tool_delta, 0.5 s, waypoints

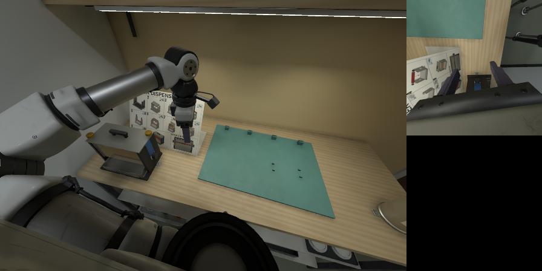R -52 338 347, 0 100 0, -4 0 -100, 70. Base. Head 14 46. Camera 603, 0 72 69, 100 0 0

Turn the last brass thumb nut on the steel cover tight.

done
